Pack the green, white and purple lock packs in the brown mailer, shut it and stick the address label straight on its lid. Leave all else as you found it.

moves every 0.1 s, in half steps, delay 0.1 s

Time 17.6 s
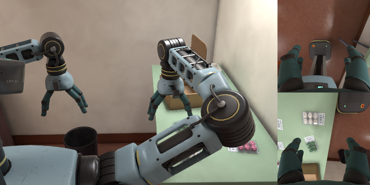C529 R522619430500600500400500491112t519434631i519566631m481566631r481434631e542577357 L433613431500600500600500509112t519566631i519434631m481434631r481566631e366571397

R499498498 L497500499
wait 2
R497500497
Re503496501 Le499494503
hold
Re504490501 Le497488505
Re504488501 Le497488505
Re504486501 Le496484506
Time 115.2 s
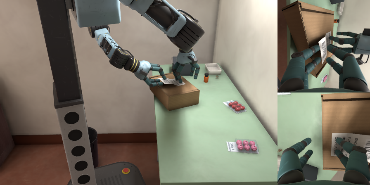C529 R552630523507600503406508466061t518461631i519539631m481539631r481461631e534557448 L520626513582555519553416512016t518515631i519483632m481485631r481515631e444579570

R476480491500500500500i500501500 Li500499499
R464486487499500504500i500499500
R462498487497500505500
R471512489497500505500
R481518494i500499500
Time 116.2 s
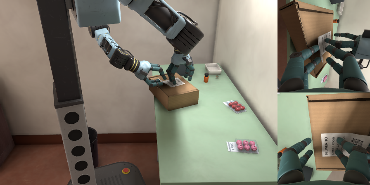C529 R544631521504600501406505466062t518461631i519540631m481539631r481461631e533558446 L520626513582554519553416512018t518515631i519481631m481485631r481515631e444579570

Ri500498500
hold
Li500502500
Rm500500501
Ri500498501
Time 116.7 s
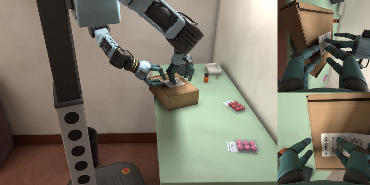C529 R544631520503600501406504466062t518461631i519540630m481539630r481461631e533558446 L520626513582554519553416512017t518515631i519482631m481485631r481515631e444579570

R502510499
R502512499
R504514501m500499501 L499498498i500501499
R504516501i500497501 L497494499
R507516502 L497488499
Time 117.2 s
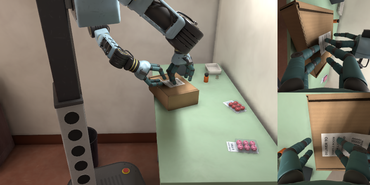C529 R545631521503600501406503466063t518461631i519541631m481540631r481461631e533558446 L520626513582554519553416512017t518515631i519482632m481485631r481515631e444579570

R509516501i500496501 L495484497
Ri500495501m500497501 L493480498i500503499
Ri500494501 L496480499i500502500
R506516500i500493501m500495501 L497482499
Ri500492501 L498484501
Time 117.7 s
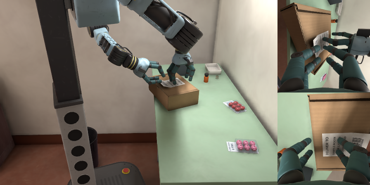C529 R545631521502600501406502466065t518461631i519542631m481542631r481461631e533558447 L519622512582554519553416512015t518515631i519484631m481485631r481515631e444579570

Rm500494501 L498486501
Ri500491501 L500490500
Ri500490500m500493501
Ri500489500m500492501
hold
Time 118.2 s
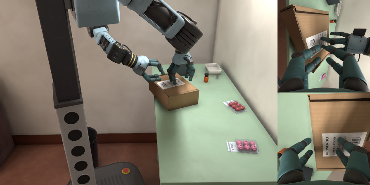C529 R545631521502600501406502466064t518461631i519542631m481542631r481461631e533558447 L518620512582554519553416512014t518515631i519485631m481485631r481515631e443578570

Ri500488500m500491501
hold
Ri500489500m500491501
hold
hold
Ri500494501 L503500501
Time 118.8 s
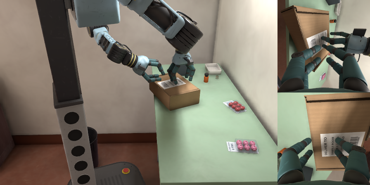C529 R545631521502600501406502466059t518461631i519536631m481538631r481461631e533558447 L518620512582554519553416512014t518515631i519485631m481485631r481515631e443578570

hold
Ri500495501
Ri500496500m500495500 L503502501
hold
Ri500497500
Rm500495500
R504514499i500498501 L494502500
R501510497 L483504499
R497502499502500493500m500496501 L465512495499502503500
R495492497502498493500i500499501 L447520493497504505500
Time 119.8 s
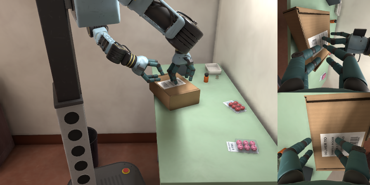C529 R545631521503600501406503466059t518461631i519536631m481538631r481461631e533558447 L517621512582555519553416512014t518515631i519485631m481485631r481515631e443578571

R486482496504496492500i500500501 L442532496498506507500
R477474495504494492500i500501500m500498500 L444546504499508509500
R462474487502496493500i500503500m500503500 L460558513499508509500
R450484483i500503499m500504499 L474566517499508509500
R447498482501498497500 L489568516498506507500
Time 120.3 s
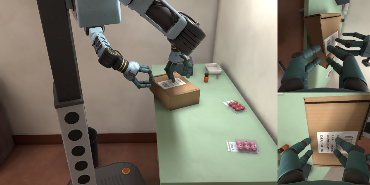C529 R541627520507600503407508463060t518461631i519537632m481536632r481461631e534558443 L507629512579559514558419511014t518515631i519485631m481485631r481515631e438577573

R454510482 L496564512
R468518486 L500552506499502504500
R482522491500500500500 L501538502
R491520497 L500522500
R496516499
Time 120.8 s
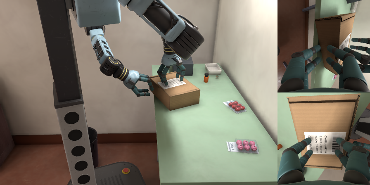C529 R534630517508600503408509463061t518461631i519539631m481539631r481461631e532560440 L506641514578562512561421510014t518515631i519485631m481485631r481515631e438577573

R498510501
hold
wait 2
Ri500501501m500501501
hold
hold
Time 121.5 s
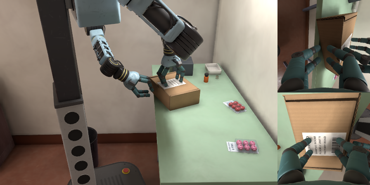C529 R534631517507600503408508463061t518461631i519539631m481539631r481461631e532561440 L506642514578562512561421510014t518515631i519485631m481485631r481515631e439577573

hold
R497498499 L496498501
R499492498
R501480496m500501500 L500500500
R503466489 L504500499
R507456477 L510500499
R513450462 L515498501
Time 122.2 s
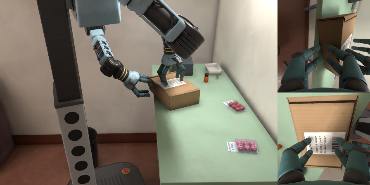C529 R534628516508600503408509463062t518461631i519540632m481539631r481461631e533560439 L506642515578562512561421510014t518515631i519485631m481485631r481515631e439577573

R518450452 L520498504
R521450444 L525500506
R521452444 L527500506
R520454447 L528500508e522500503
R515464457 L527498506
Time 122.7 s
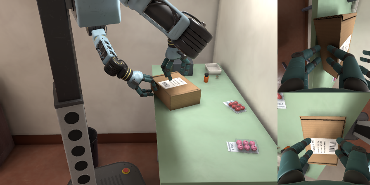C529 R538617507508600504408509463062t518461631i519540632m481540631r481461631e536555428 L511642516578562512561421510014t518515631i519485631m481485631r481515631e441577573

R511474469 L525498506
R505486484 L521500506
L515500506
R499498498 L507500502t500501501
hold
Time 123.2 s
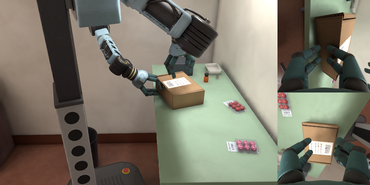C529 R540612500508600504408509463062t518461631i519540632m481540631r481461631e537552422 L516642517578562512561421510014t518515631i519485631m481485631r481515631e444577574

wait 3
Lt500500499
hold
R496498501
hold
hold
R498500501
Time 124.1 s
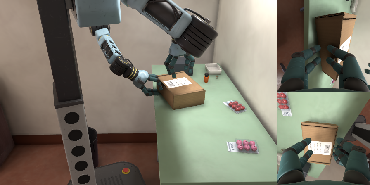C529 R540612501508600503408509463062t518461631i519540632m481540631r481461631e537552422 L517642517578562512561421510015t518515631i519485631m481485631r481515631e444577574

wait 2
L494498500
L485496499
L470494499
L456490502
L447484512
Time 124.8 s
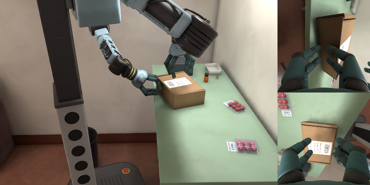C529 R540612501508600503408509463062t518461631i519540632m481540631r481461631e537552423 L515641517578562512561421510015t518515631i519485631m481485631r481515631e443577574

L443478524
L444474536
L448474539
L458478533
L470484525
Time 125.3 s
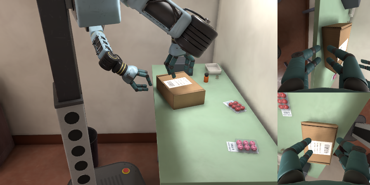C529 R540612501508600503408509463062t518461631i519540632m481540631r481461631e537552423 L503637522577562512561422510015t518515631i519485631m481485631r481515631e436573581

L484490514
hold
hold
hold
hold
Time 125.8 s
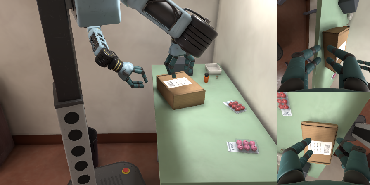C529 R540612501508600503408509463062t518461631i519540632m481540631r481461631e537552423 L500635525578562512561421510015t518515631i519485631m481485631r481515631e434571585

hold
hold
hold
hold
hold
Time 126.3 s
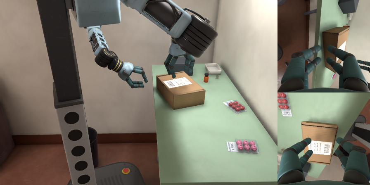C529 R540612501508600503408509463062t518461631i519540632m481540631r481461631e537552423 L500635525578562512561421510015t518515631i519485631m481485631r481515631e434571585

hold
hold
hold
hold
hold
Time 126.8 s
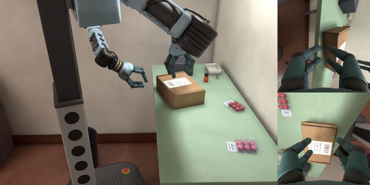C529 R540612501508600503408509463062t518461631i519540632m481540631r481461631e537552423 L500635525578562512561421510015t518515631i519485631m481485631r481515631e434571585

done
